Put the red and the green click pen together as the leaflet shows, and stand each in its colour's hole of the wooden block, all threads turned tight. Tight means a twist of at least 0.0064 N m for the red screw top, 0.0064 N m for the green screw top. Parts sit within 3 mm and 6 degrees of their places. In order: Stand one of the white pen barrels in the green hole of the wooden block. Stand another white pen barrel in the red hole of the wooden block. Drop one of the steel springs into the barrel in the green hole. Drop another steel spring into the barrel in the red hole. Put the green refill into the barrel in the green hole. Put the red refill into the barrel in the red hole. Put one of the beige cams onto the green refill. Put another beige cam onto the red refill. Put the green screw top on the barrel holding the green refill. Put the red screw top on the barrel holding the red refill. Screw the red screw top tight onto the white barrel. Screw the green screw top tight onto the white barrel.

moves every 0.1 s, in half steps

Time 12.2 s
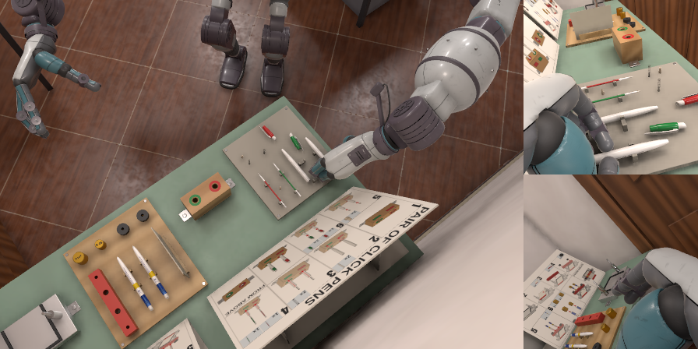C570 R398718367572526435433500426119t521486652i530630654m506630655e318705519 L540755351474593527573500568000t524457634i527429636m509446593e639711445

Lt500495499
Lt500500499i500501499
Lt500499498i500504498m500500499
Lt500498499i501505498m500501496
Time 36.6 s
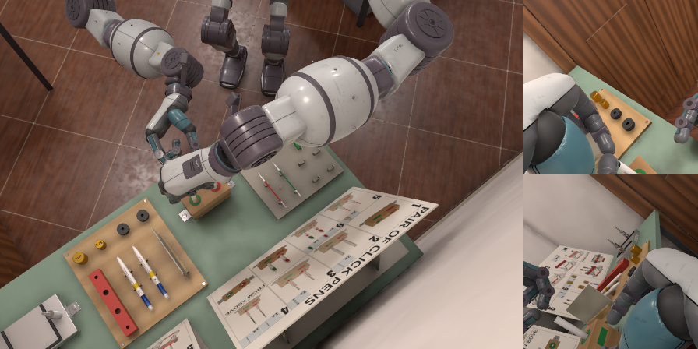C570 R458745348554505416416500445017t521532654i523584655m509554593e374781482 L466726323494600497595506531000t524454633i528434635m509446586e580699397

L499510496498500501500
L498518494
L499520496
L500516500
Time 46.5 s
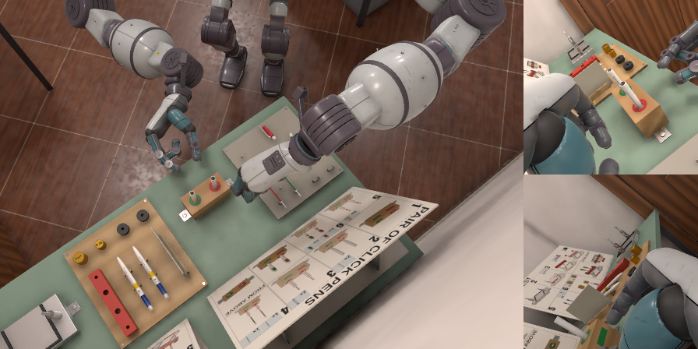C570 R458745348555505416416500445017t521532654i523584655m509554593e374780482 L504737328496600498586505551005t524460633i526423635m509446593e612703415

L590538495503482495500
L586538494503482495500
L574538496501484496500
L549536498501490496500
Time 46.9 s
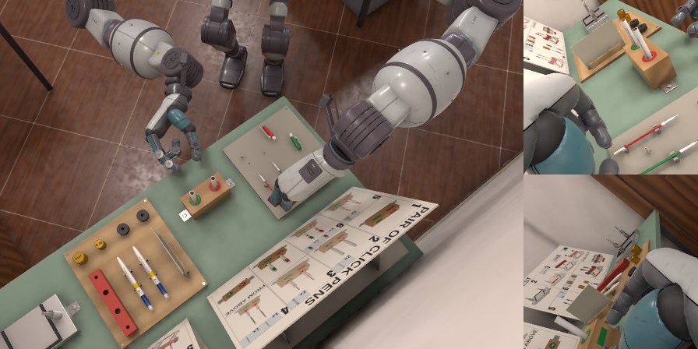C570 R458745348555505416416500445017t521532654i523584655m509554593e374781482 L523745327499600499579501561005t524460633i526423635m509446593e622705423

L525530499
L508518500499498498500
hold
hold
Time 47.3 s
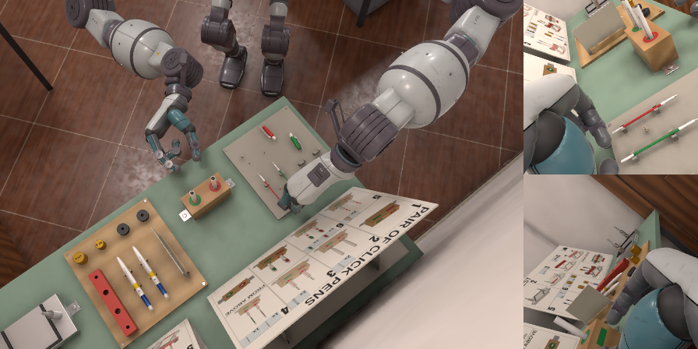C570 R458746348554505416416500445017t521532654i523584655m509554593e374781482 L526750327500600499577500563005t524460633i526423635m509446593e624706425

L500500500
L498502501t500499500i500501500
L495512506t500498499m500500499
L493524510502500499500i500502499m500500497e500500500
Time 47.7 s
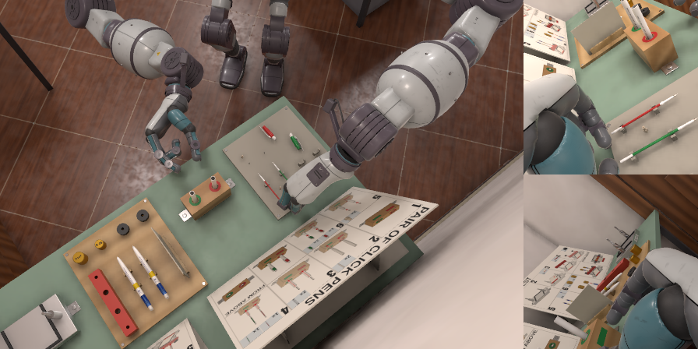C570 R458745348554505416416500445017t521532654i523584655m509554593e374781482 L526750328500600499577500563004t524459633i526424635m509446593e624706425

L494528508t501500500i500501500m499500500
L495526504t500499500i500501500m500500499
L497518503i500501500m500500497
Lt500500501i500500501m500500501
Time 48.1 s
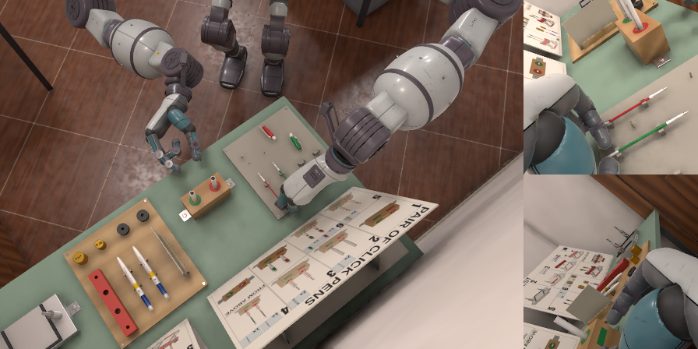C570 R458746348554505416416500445017t521532654i523584655m509554593e374781482 L525756329501600500577500563002t524458633i527425635m509446591e624707425

hold
Lt500501500
Lt500498500i500502500
Lt500495500i501506500
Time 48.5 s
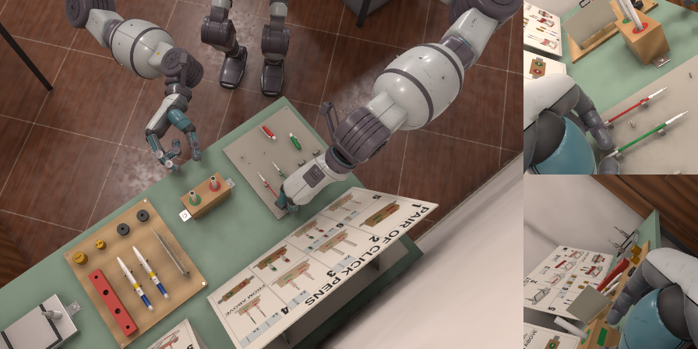C570 R458745348554505416416500445017t521532654i523584655m509554593e374781482 L525756329500600500577500563002t524458633i527426636m508446593e624707425

Lt500495500
Lt500496500i501506500
Lt500496500i500506500
hold
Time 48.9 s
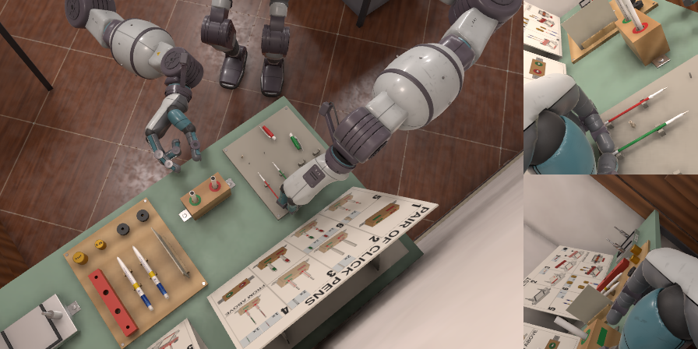C570 R458745348554505416416500445017t521532654i523584655m509554593e374781482 L525756329500600500577500563000t524452634i527433636m508446593e624707425

L500498500t500496500
L500482500t500500499i500502499
L496464501498502499500t500500499i500502498m500500498
L479440500488514493500m500500496
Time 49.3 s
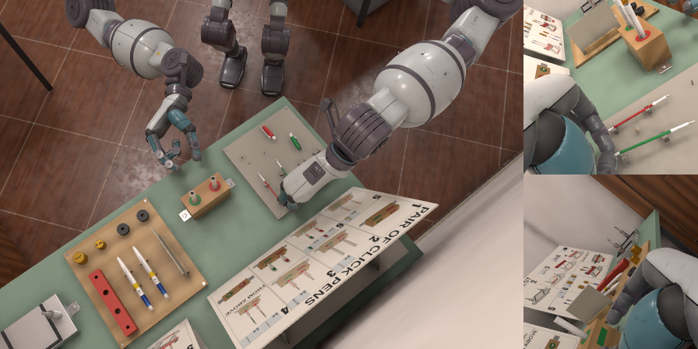C570 R458745348554505416416500445017t521532654i523584655m509554593e374781482 L524750329501600498579500562000t524451633i528435635m508446592e624706425

L460426499477526486500t500498499i500503498
L446418501467534480500m500500496e475464472
L438416501463540479500m500500497
L438416501460540482500m500500497
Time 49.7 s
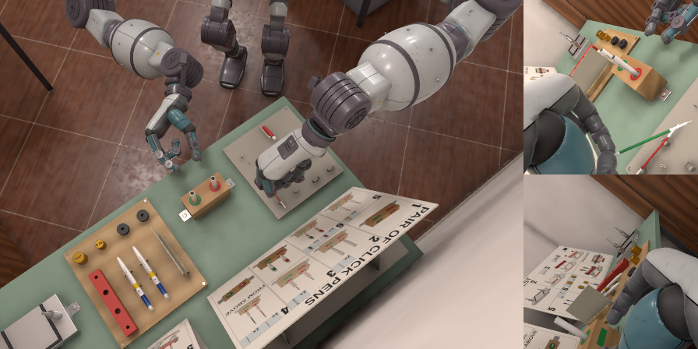C570 R458745348554505416416500446017t521532654i523584655m509554593e374781482 L512732328511595471592501538000t524451633i528435635m508446587e619700420

L438420501456540486500
L440426501455542490500
L442430500454542492500e491486492
L442440500453542497500e497492497
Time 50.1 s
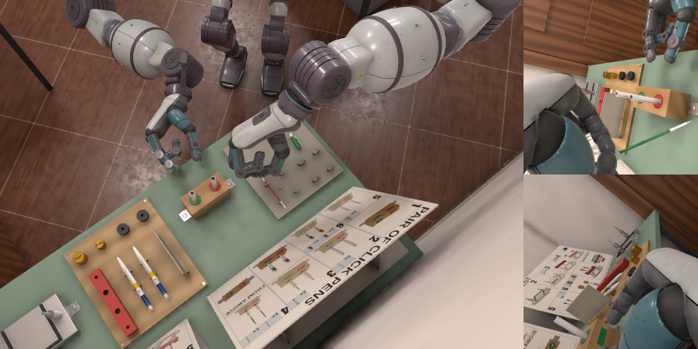C570 R458745348554505416416500445017t521532654i523584655m509554593e374781482 L499715326504579438600501508000t524451633i528435635m509446586e616697417

L442450500454542501500e500504500
L445458497454542505500
L447466497455544509500
L446478495456544513500
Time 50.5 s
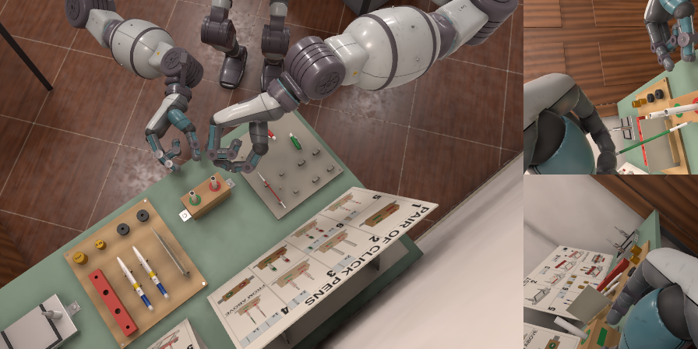C570 R458745348554505416416500445017t521532654i523584655m509554593e374781482 L485705325478553418597501475000t524451633i528435635m509446586e616699417

L446484493457542517500
L452492493461538517500
L458496491466534518500
L460498491470532519500
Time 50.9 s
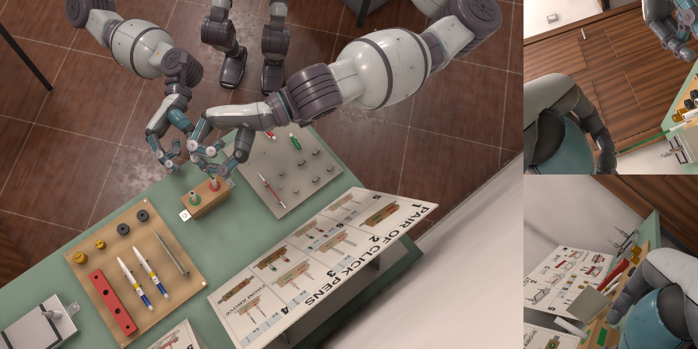C570 R458745348554505416416500445017t521532654i523584655m509554593e374781482 L474702324450526417586502449000t524451633i528435635m509446586e613710416

L458498491471532521500
L458498491471530523500
L468506490479524521500
L479512493485518515500
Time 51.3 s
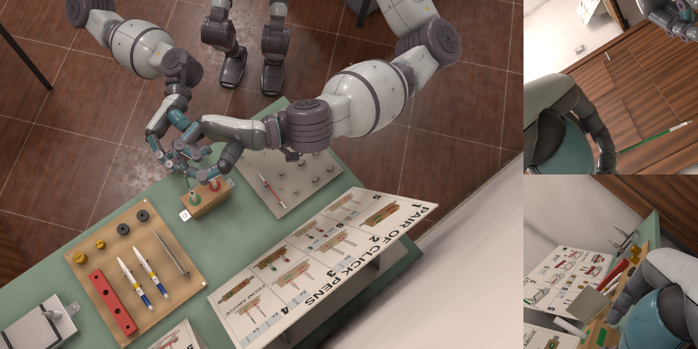C570 R458746348554505416416500446017t521532654i523584655m509554593e374781482 L466701323433505426575502433000t524451633i528435635m509446586e600732415

L489510497492510509500
hold
hold
hold
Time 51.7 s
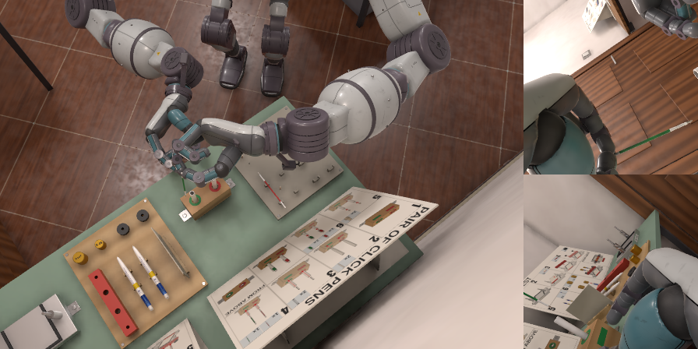C570 R458745348554505416416500445017t521532654i523584655m509554593e374781482 L464702322430500428572502430000t524451633i528435635m509446586e596737415

L503506497512498497500e512476497
L505514496521500492500
L506528498518500491500
L502548499513500494500
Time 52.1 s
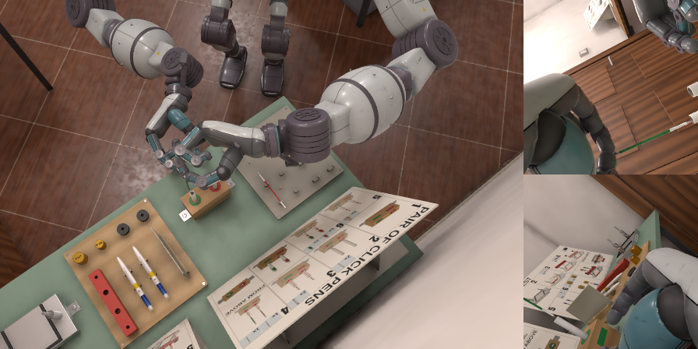C570 R458745348554505416416500445017t521532654i523584655m509554593e374780482 L465707322431511429572507431000t524451633i528435635m509446586e598733414

L502560499508500498500e503520510
L500564500e501526512
L500556500
L499544502
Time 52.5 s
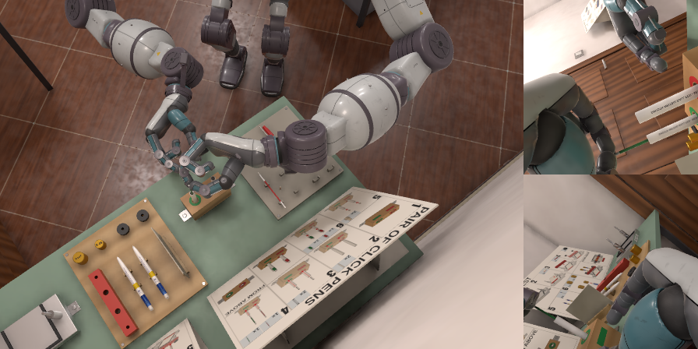C570 R458745348554505416416500445017t521532654i523584655m509554593e374781482 L465720322431513429572508431000t524451633i528435635m509446586e598738417

L499524502
L500508500
hold
hold
hold
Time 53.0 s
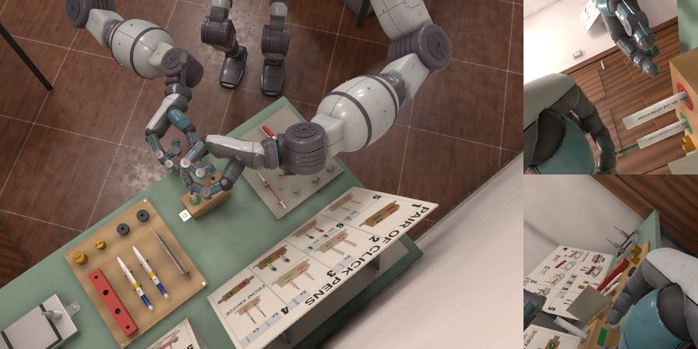C570 R458745348554505416416500445017t521532654i523584655m509554593e374781482 L465722322431513429572508431000t524451633i528435635m509446586e598740418

L500502500
hold
L500502500
L500504500
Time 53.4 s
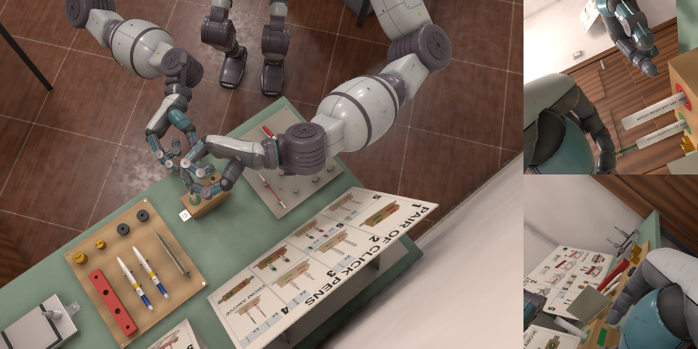C570 R458745348554505416416500445017t521532654i523584655m509554593e374781482 L465722322431513429572508431000t524451633i528435635m509446586e598741418

hold
L500504500
L500504500
L500500500
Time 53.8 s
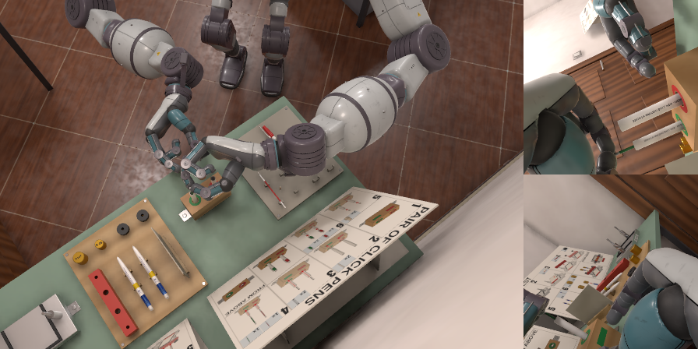C570 R458745348554505416416500445017t521532654i523584655m509554593e374781482 L465723322431513429572508431000t524451633i528435635m509446586e598741418

hold
hold
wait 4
L500494500
L500490500
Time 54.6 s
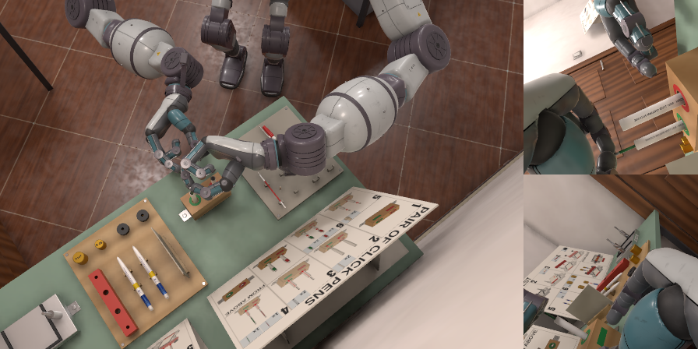C570 R458745348554505416416500445017t521532654i523584655m509554593e374781482 L465722322431513429572508431000t524451633i528435635m509446586e598741418

hold
L500498500
hold
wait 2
L499504498
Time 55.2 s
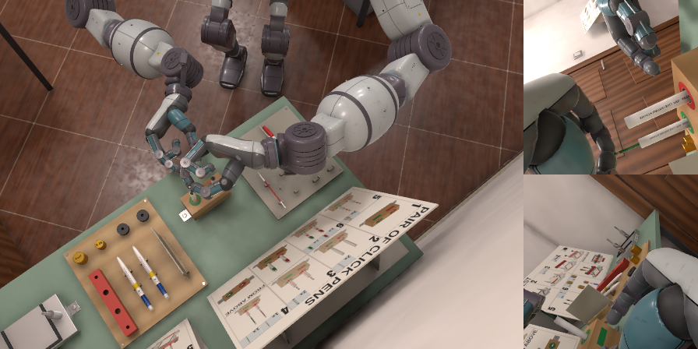C570 R458745348554505416416500445017t521532654i523584655m509554593e374781482 L465721322431513429572508431000t524451633i528435635m509446586e598740417

L499506498
L500506500
L500504500
hold
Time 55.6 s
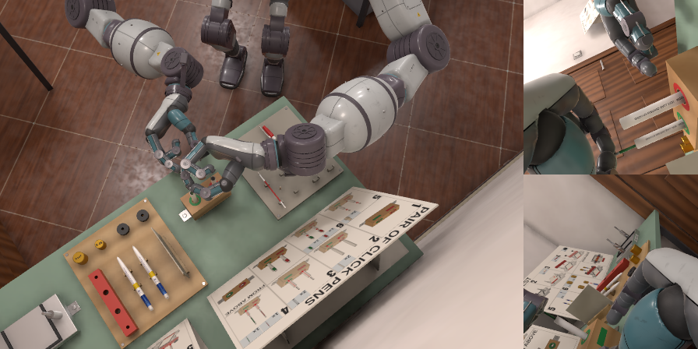C570 R458745348554505416416500445017t521532654i523584655m509554593e374781482 L465722322431513429572508431000t524451633i528435635m509446586e597741418

L500504500
hold
L500504500
L500504500
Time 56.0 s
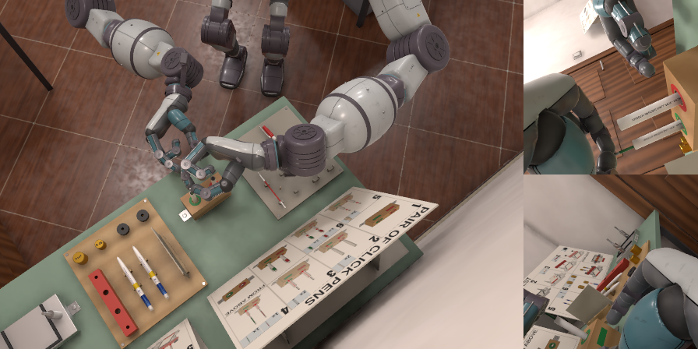C570 R458745348554505416416500445017t521532654i523584655m509554593e374781482 L465723322431513429572508431000t524451633i528435635m509446586e597742418

L500506500
L500498500
hold
hold
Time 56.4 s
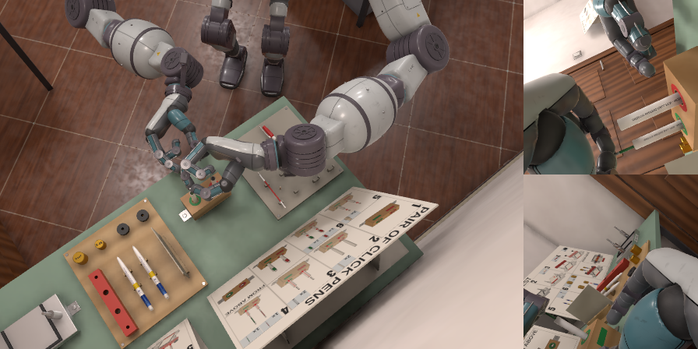C570 R458745348554505416416500445017t521532654i523584655m509554593e374781482 L465723322431513429572508431000t524451633i528435635m509446586e597742418

hold
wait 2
L500496500
L500490500
hold
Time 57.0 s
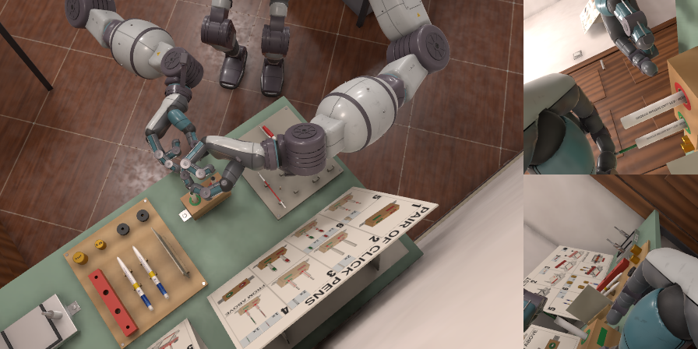C570 R458745348554505416416500445017t521532654i523584655m509554593e374781482 L465722322431513429572508431000t524451633i528435635m509446586e597741418

hold
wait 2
L501502502
hold
L500504500
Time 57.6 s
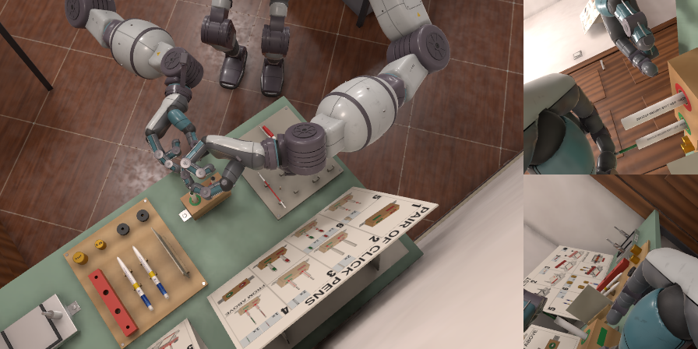C570 R458745348554505416416500445017t521532654i523584655m509554593e374781482 L465722322431513429572508431000t524451633i528435635m509446586e597741418

hold
L500500500
hold
hold
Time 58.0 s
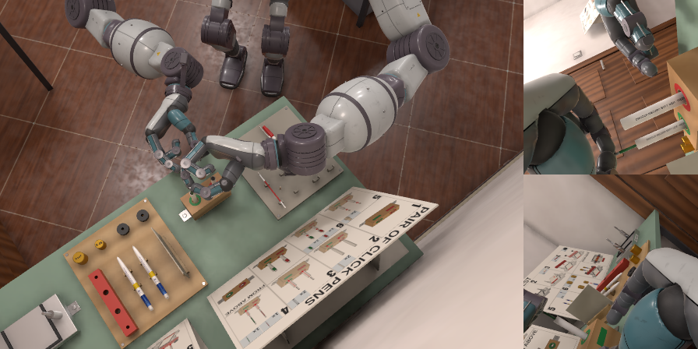C570 R458745348554505416416500445017t521532654i523584655m509554593e374781482 L465722322431513429572508431000t524451633i528435635m509446586e597741418

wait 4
L500494500
L500490500
hold
hold
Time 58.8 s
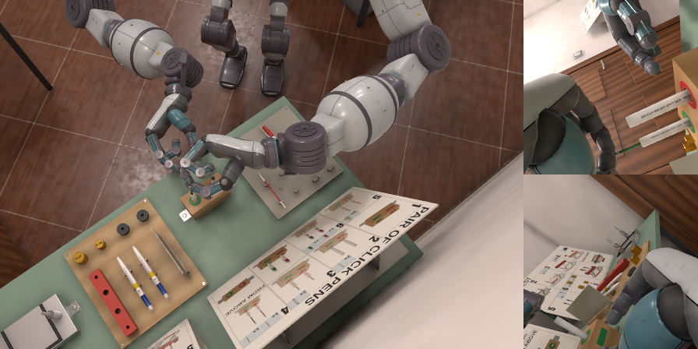C570 R458745348554505416416500445017t521532654i523584655m509554593e374781482 L465721322431513429572508431000t524451633i528435635m509446586e597741418

hold
L500502500
L498506501
L498508501
L500506500
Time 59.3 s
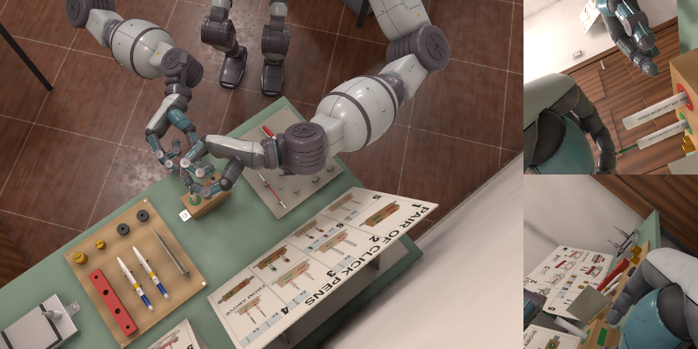C570 R458745348554505416416500445017t521532654i523584655m509554593e374781482 L465722322431513429572508431000t524451633i528435635m509446586e597742418

L500500500
hold
L500498500
hold
hold
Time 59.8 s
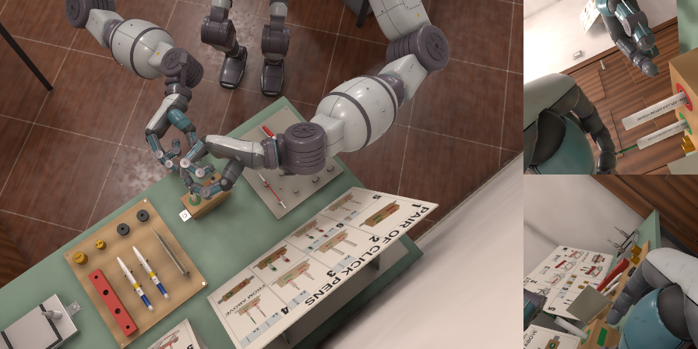C570 R458745348554505416416500445017t521532654i523584655m509554593e374781482 L465722322431513429572508431000t524451633i528435635m509446586e597742418

hold
L500494500
L500490500
L500492500
hold
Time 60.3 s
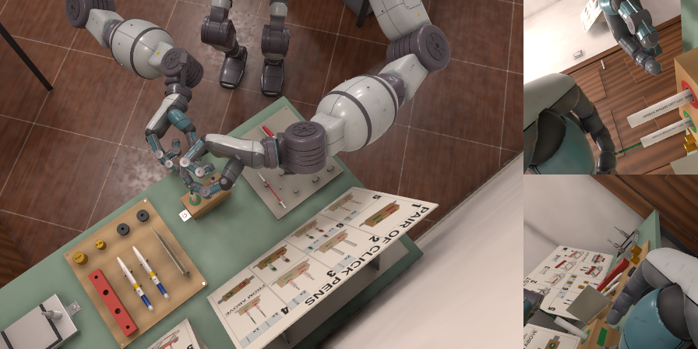C570 R458745348554505416416500445017t521532654i523584655m509554593e374781482 L465720322431513429572508431000t524451633i528435635m509446586e597741417

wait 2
L500502500
L502504499
L502506499
L500508500
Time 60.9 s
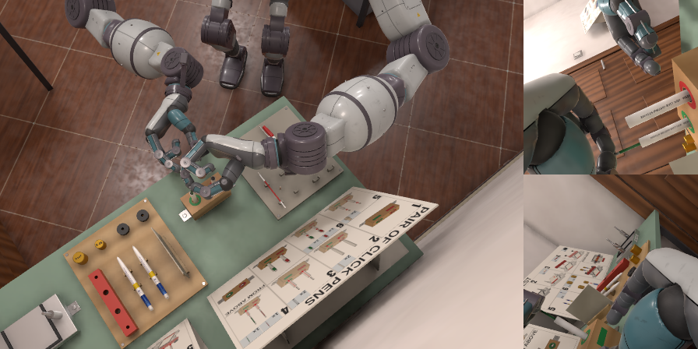C570 R458745348554505416416500445017t521532654i523584655m509554593e374781482 L465721322431513429572508431000t524451633i528435635m509446586e597741418

L500508500
L500506500
L500504500
Lt501498499i500502500
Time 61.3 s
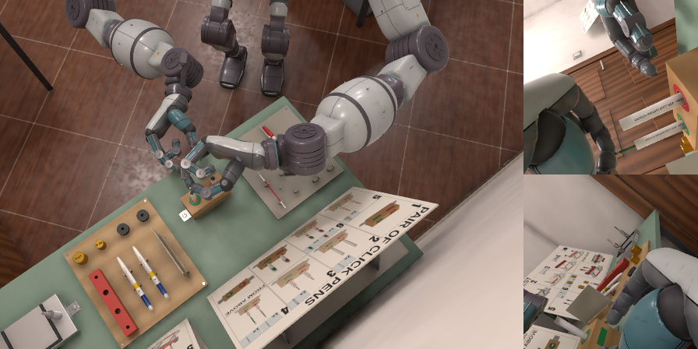C570 R458745348554505416416500445017t521532654i523584655m509554593e374781482 L465723322431513429572508431000t524451633i528435635m509446586e597742418

L500504500
hold
L500504500
L500504500
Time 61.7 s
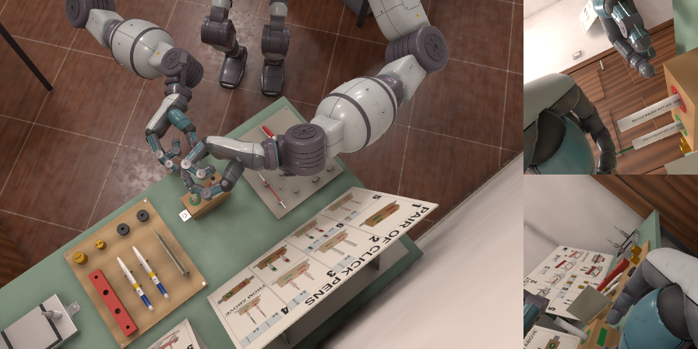C570 R458745348554505416416500445017t521532654i523584655m509554593e374781482 L465723322431513429572508431000t524451633i528435636m509446586e597743418

hold
hold
hold
L500498500
L500496500498500501500
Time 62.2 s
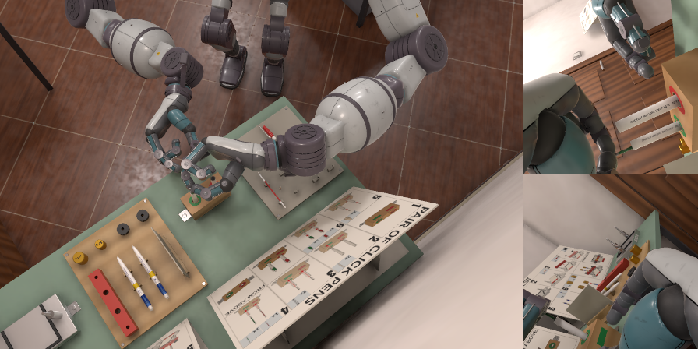C570 R458745348554505416416500445017t521532654i523584655m509554593e374781482 L465723322431514429572508431000t524451633i528436636m509446586e597743418

L501496502495500504500
L502498506493500504500
L501500504497500503500
hold
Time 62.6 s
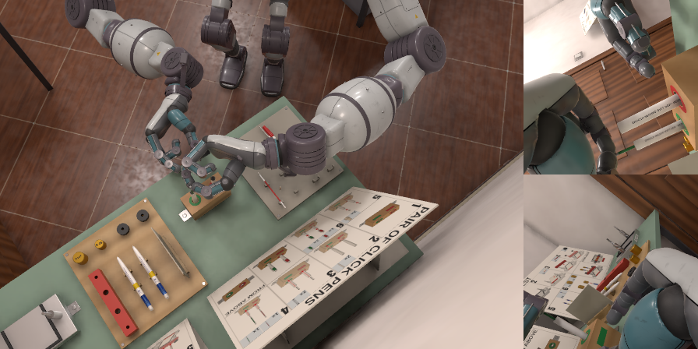C570 R458745348554505416416500445017t521532654i523584655m509554593e374781482 L466723323431510429572507431000t524451633i528436636m509446586e597745419

hold
hold
L498500501
hold
L498502501
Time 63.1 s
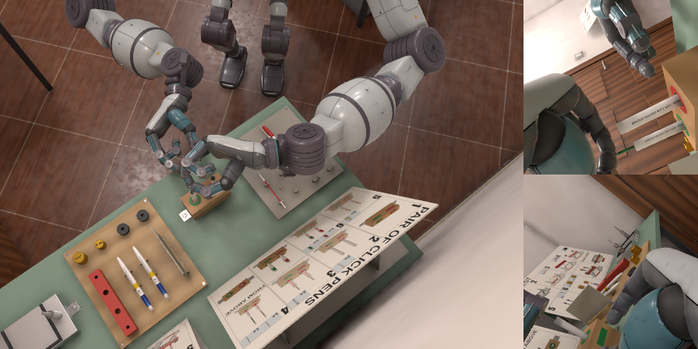C570 R458745348554505416416500445017t521532654i523584655m509554593e374781482 L465723323431510429572507431000t524451633i528436636m509446586e596745419

L500504500
L500504500
L499504498
hold
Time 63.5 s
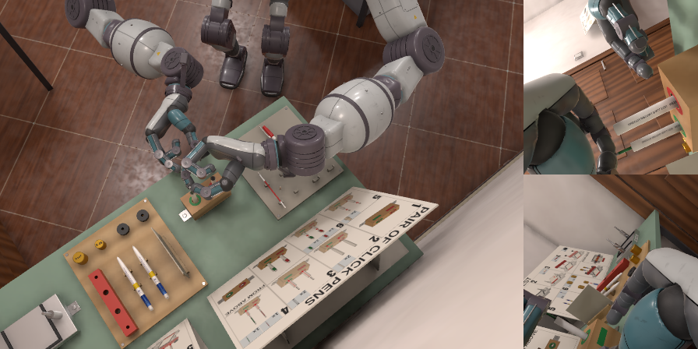C570 R458745348554505416416500445017t521532654i523584655m509554593e374781482 L465724323431510429572507431000t524451633i528436636m509446586e596746420

L500504500
hold
hold
hold
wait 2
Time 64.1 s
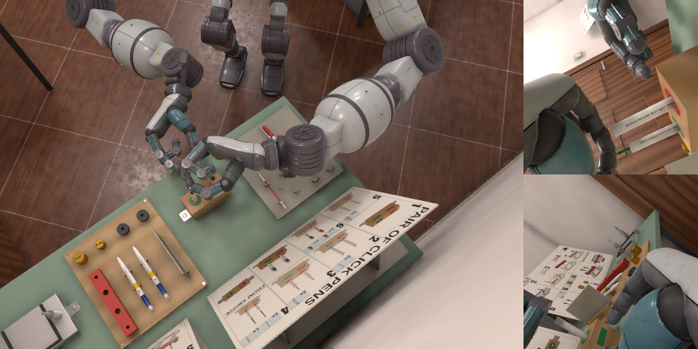C570 R458745348554505416416500445017t521532654i523584655m509554593e374781482 L465724323431510429572507431000t524451633i528436636m509446586e596746420

L500502500
L502504501
L502504501
hold
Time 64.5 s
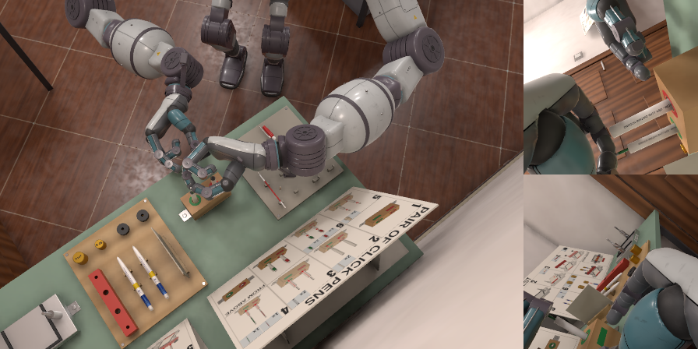C570 R458745348554505416416500445017t521532654i523584655m509554593e374781482 L465725323431510429572507431000t524451633i528436636m509446586e596746420

hold
Lt500498499
Lt500499500i500501500
Lt500501500i500499500
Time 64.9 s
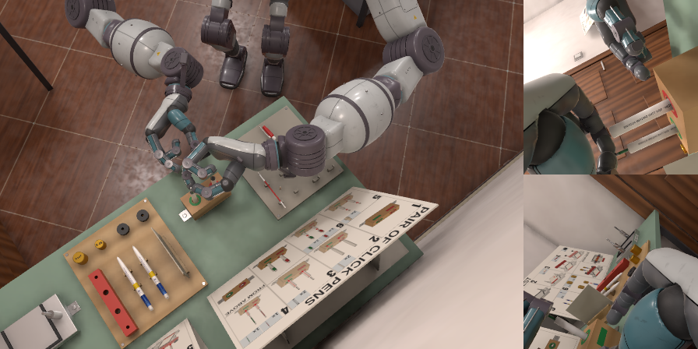C570 R458745348554505416416500445017t521532654i523584655m509554593e374781482 L465725323431510429572507431000t524452633i528436636m509446586e596746420

hold
Lt500502500i500498500
Lt500502500i499497500m500500501
Lt500505500i499493500m500500503
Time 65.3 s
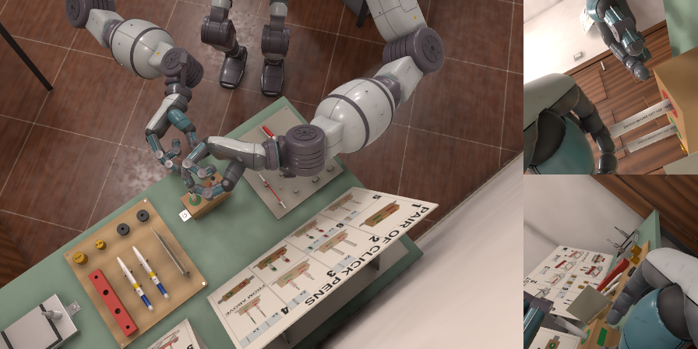C570 R458745348554505416416500445017t521532654i523584655m509554593e374781482 L465725323431510429572507431000t524454633i527433636m509446586e596746420

Lt500508500i499490500
Lm500500503
Lt500503500m500500503
Lm500500504
